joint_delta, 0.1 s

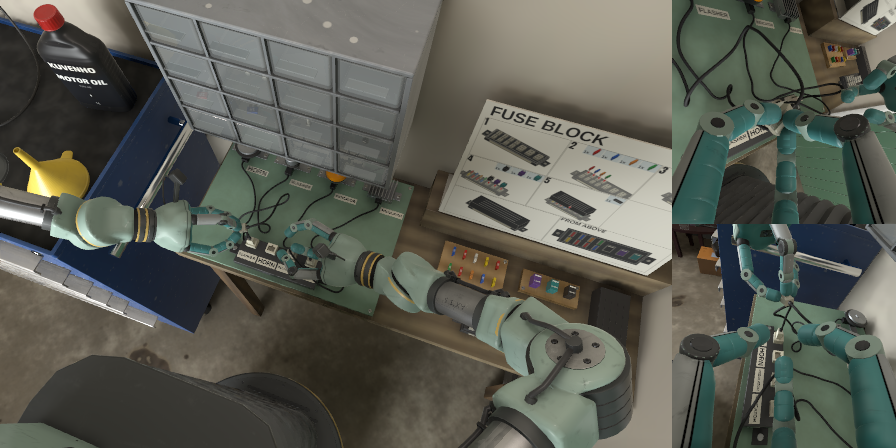R joints 84 37 -129 99 -137 -28 -37, 469 -14 956, 8 93 -36, 95 -18 -24, 29, tips 0 -23 146, 19 12 146, -19 11 146. L joints 78 53 -121 115 -25 -15 -84, 475 111 924, 45 -73 -52, 17 -50 85, 7, tips 0 8 142, 13 -4 145, -13 -4 145. Torso joints 452. Base. Camera 232 -192 1721, 37 14 -92, 34 -94 -1

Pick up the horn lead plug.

R500500500500500500500501t500500500i500500500m499500500 L424483650420346748401494t500498499i480504489m520503489 B500500500
